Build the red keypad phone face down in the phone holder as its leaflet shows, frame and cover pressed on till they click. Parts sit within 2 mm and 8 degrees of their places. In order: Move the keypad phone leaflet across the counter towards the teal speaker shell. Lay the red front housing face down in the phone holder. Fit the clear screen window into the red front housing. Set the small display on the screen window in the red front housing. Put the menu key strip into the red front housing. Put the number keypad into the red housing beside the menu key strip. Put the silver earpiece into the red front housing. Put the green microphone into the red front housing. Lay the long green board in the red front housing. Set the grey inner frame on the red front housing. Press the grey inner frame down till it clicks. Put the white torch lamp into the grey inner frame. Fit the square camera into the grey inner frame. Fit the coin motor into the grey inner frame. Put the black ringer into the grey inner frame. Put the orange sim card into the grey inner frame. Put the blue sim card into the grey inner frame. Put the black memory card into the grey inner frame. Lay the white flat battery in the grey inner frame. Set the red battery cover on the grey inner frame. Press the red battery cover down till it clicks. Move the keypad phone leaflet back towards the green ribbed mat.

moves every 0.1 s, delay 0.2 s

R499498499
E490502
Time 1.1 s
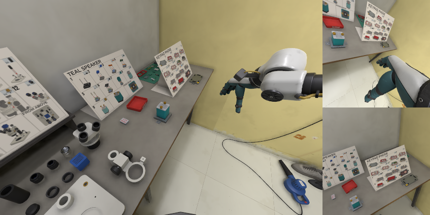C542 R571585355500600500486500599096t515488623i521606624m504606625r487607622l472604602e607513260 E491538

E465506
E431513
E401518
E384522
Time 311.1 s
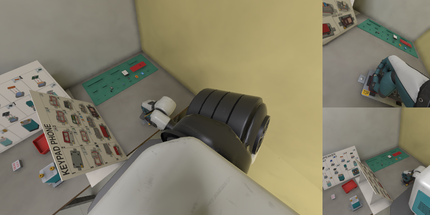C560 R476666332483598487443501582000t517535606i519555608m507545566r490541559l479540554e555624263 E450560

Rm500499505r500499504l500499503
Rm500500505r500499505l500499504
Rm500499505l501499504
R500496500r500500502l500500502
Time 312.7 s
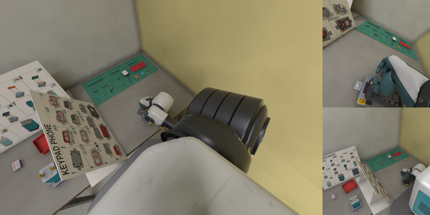C560 R469664339483598487443501582005t517532606i518561608m507543574r490540566l478539560e548627270 E450560

R455499531
R455498531
R455498531
R456498531
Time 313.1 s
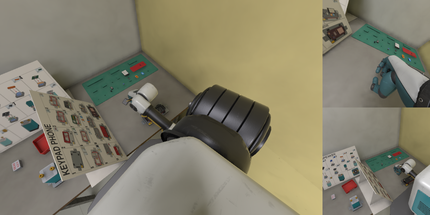C560 R452664352483598486443502582005t517532606i518561608m507543574r490540566l478539560e526631280 E450560

R457498531
R456498530
R456499530
R457498530
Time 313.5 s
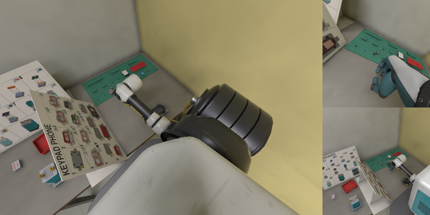C560 R434664366483598486443502582005t517532606i518561608m507543574r490540566l478539560e506628291 E450560

R461499527501501501500
R470503520
R482508512
R493507505
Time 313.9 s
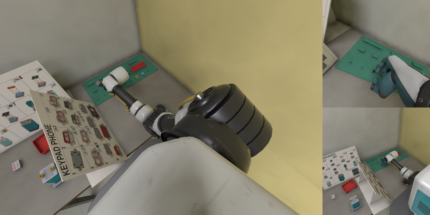C560 R418665377483597486443502582005t517532606i518561608m507543574r490540566l478539560e491619301 E450560

R498503501
hold
hold
hold
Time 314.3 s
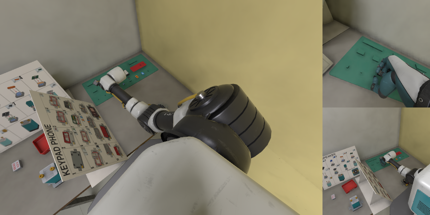C560 R416667379482598487444501583005t517532606i518561608m507543574r490540566l478539560e488617303 E450560

hold
R501499498
R502498497
hold
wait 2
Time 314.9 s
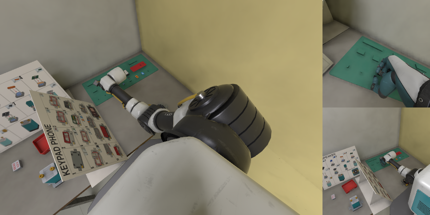C560 R416667378482598487444501583005t517532606i518561608m507543574r490540566l478539560e489618302 E450560

hold
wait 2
R501503499
R501507499
R501506499
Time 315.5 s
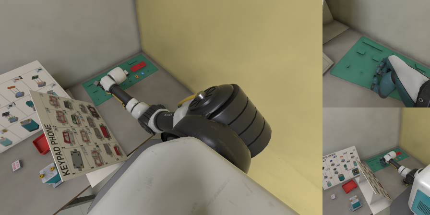C560 R416668378482598487444501583005t517532606i518561608m507543574r490540566l478539560e489618302 E450560

hold
hold
Rt500505500i500495500
R500498498
Ri500495500
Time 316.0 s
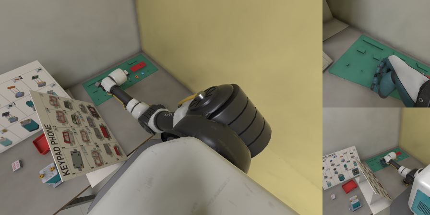C560 R416670379482598487444501583004t517533606i518560608m507543574r490540566l478539560e489618302 E450560

Ri501495500
Rt500497500i500499500
Rt500500499i500497498m500500498r500500498l501500498
Rt500501498i500498498m500500497r500500497
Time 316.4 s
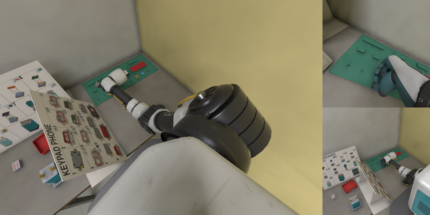C560 R416670378482598487444501583000t517536607i519556609m507543574r490540566l478539560e489618302 E450560

Rt501503498i501497498m500500497r500500497l501500497
Rm500500497r500500497
Rm500500497r500500497l500500498
Rt500503499i500497499m500500497l500500498
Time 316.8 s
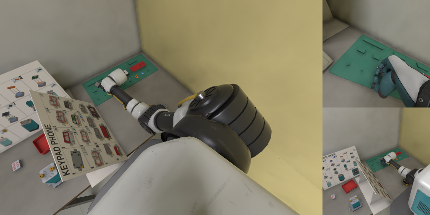C560 R416670378482598487444501583000t518535606i519555608m507543571r490540563l479539557e489618302 E450560

R500497499m500500497r500501498l500501498
R500490499m500501498
R502482497
R510482492r499501499l500501499
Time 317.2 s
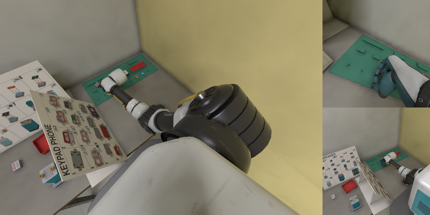C560 R416670378482598487444501583000t518535606i519555608m507543567r490540560l479540555e489618302 E450560

R519488485
R530494477
R539497470
R544499466
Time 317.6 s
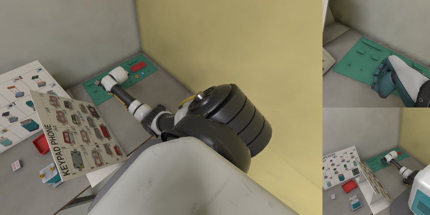C560 R422664374482598487444501583000t517535606i519555608m507544567r490541559l478541554e496623297 E450560

R546499465
R546499465
R546499466
R546499465
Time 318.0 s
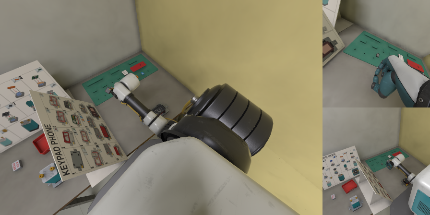C560 R439664361482598487444500583000t517535606i519555608m507544567r490541559l478541554e515630285 E450560

R545499465499500499500
R545499466
R544499466
R543500467
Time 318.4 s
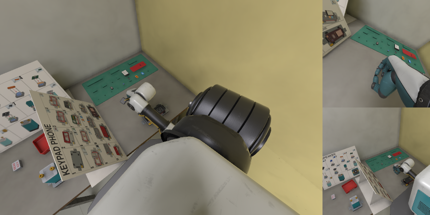C560 R461664345483598487444501583000t517535606i519555608m507544567r490541559l478541554e536630273 E450560

R540500469
R531500476
R521500484
R510501492
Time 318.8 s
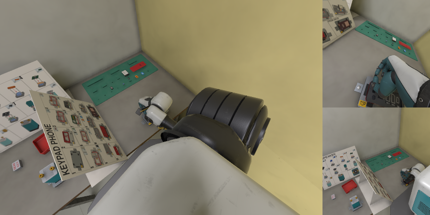C560 R477664333483598487444501583000t517535606i519555608m507544567r490541559l478541554e557623264 E450560

R502502497
hold
R498500500
hold
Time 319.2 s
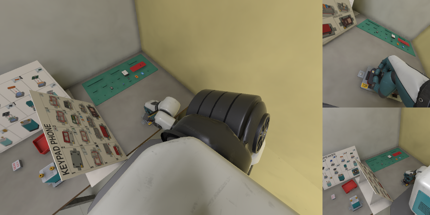C560 R480664330483598487444501583000t517535606i519555608m507544567r490541559l478541554e561621263 E450560

hold
hold
R498499500
R497500501
hold
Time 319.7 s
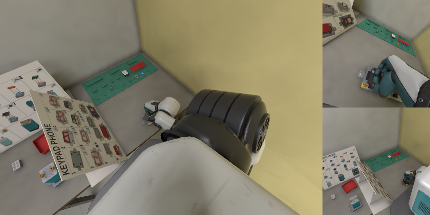C560 R480665331483598487444501583000t517535606i519555608m507544567r490541559l478541554e561621263 E450560

hold
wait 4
R498501500
R498503500499499500500
R498503500
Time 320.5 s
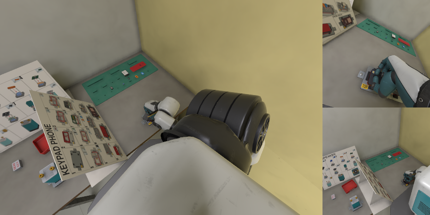C560 R479665331483598487444501583000t517535606i519555608m507544567r490541559l478541554e560622263 E450560

R499502500
hold
hold
hold
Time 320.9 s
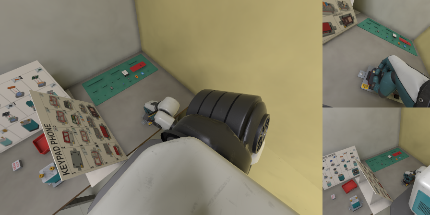C560 R479666331483597486443502582000t517535606i519555608m507544567r490541559l478541554e561621264 E450560

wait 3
Rt500501500i500498499
Rt500499500i500499500
Rt500498500i500502500
Rt500496500i499505500
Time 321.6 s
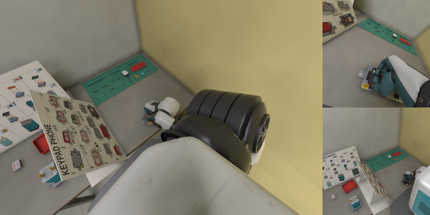C560 R479666331483597486443502582000t517535606i519554608m507544567r490541559l478541554e561621263 E450560

Rt500498500i499507500m500500502r500500501l500499501
Rm500499503r500500502
Rt500501500m500499505l500500502
Rm500500505r500500502l500500502
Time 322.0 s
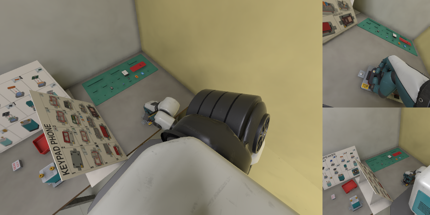C560 R479666331483597486443502582006t517532606i518561608m507544568r490541560l478540554e561621263 E450560

R500497501m500500502r500500502
R503493503m499500502r500500502l500500502
R503491503r500500502
Rm500500502r500500502
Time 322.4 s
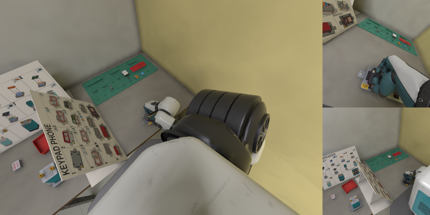C560 R481665332483597486443502582005t517533606i518562608m506543573r490541563l478540557e563621265 E450560

R499498500r500500502l501500501
hold
Rr500499501
R498500499r500499501l500499501
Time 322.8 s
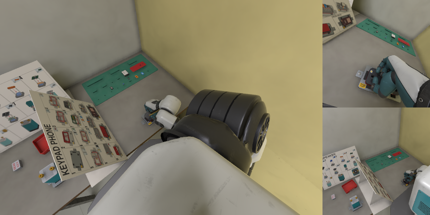C560 R481664332483597486443502582005t517533606i518562608m507543574r490541565l478540558e564620266 E450560

R496502497501500500500
R495503497501500501500
R496504498l501499501
R498503499
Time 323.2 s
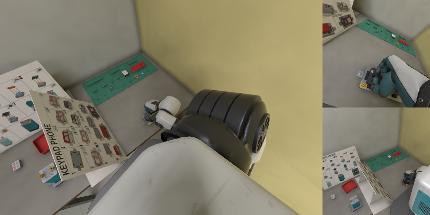C560 R480665331482597487443501582005t517533606i518562608m507543574r490540566l478540559e562621264 E450560

hold
hold
Rt500505500i501495500
hold
Ri501495500
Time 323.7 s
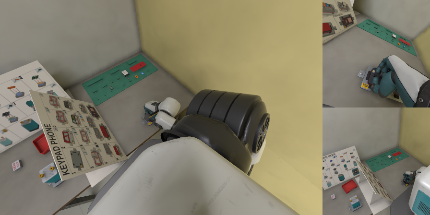C560 R480666331482597486443501582004t517534606i518561608m507543574r490540566l479539560e562621263 E450560

Ri500495499
Ri500495499
Rt500501500i500495500
Rt500502500
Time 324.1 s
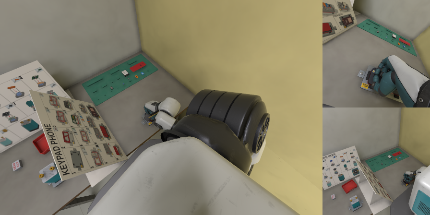C560 R480666331482597487443501582000t517538606i519554608m507543574r490540566l479539560e562621263 E450560

Rt500504500
Rt500504500
Rt500500499i500499499
Rt501502498i501496498m500500498r500500498l500501498
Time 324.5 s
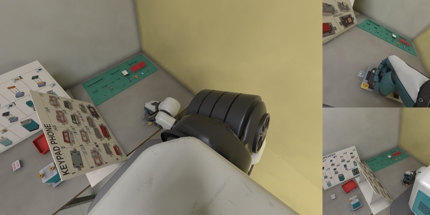C560 R480666331482597487443501582000t517540607i519552608m507543574r490540566l479539560e562621263 E450560

Rt501503498m500500497r500500497l501500497
Rm500500497r500500497l501500497
Rm500500497r500500497l500500497
R498497499m500500497r500500497
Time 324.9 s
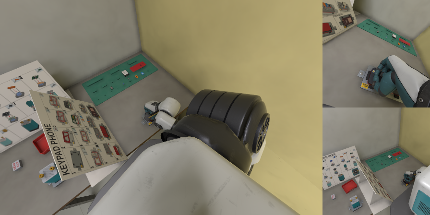C560 R480666331482597487443501582000t518539606i520550608m507543572r490540563l479539557e562621263 E450560

R498494500m500500497l500501498
R499492500m500500497r500501498
R499493500m500501498l500501499
R499496499r500501499
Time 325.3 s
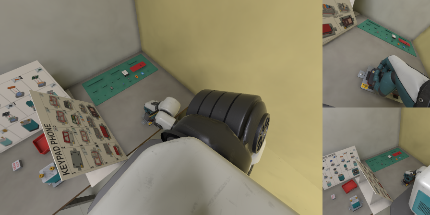C560 R480664331482597487443501582000t518539606i520550608m507543568r490540560l479540554e562621264 E450560

Rr500501499
R498498500
hold
Rt500502499i500498499
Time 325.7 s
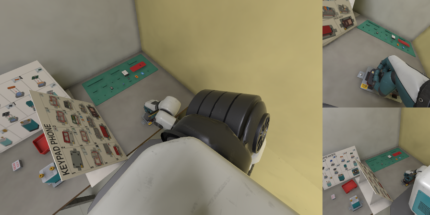C560 R480663331482597486443501582000t518539606i520550608m507544567r490541559l478541554e562621264 E450560

hold
Rm500500501r500500501
Ri500499499l501500501
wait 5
R499502499t500501499i500499499m500499501r500500501
R499504499t500498500i500504500m500500502r500500502l500500502
R498504499t500494501i499509500r500499505l501498503
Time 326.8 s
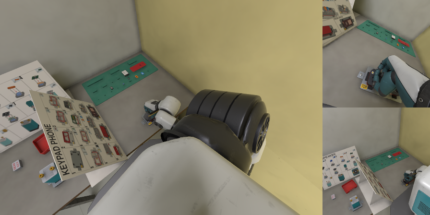C560 R480663331482597487443501582000t517539606i519551608m507544568r490541560l479541555e562621264 E450560

R498504499t500493501i499510500m500500502l500498503
R499504499t500495500m499500502r500499503l500499503
R499504499m499499505
Ri499500500m500500502
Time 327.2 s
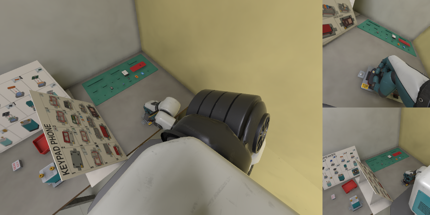C560 R480665330482597487443501582004t517533607i518560608m507544570r490540565l479539558e561621263 E450560

R498500500i500499500m500500502
Rm500500501
Rt500505500i500495500
Ri500495500
Ri500495500
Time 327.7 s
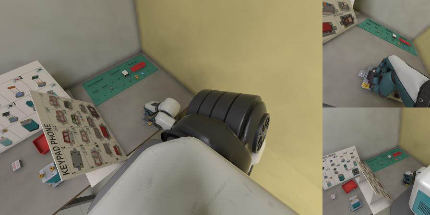C560 R480666330482597487443501582005t517532606i518561608m506543574r490540566l479539560e561621263 E450560

Ri500495500
Ri501495500
Rt500497500i500499499
Rt501501499i501497498m500500499r500500499l500500499
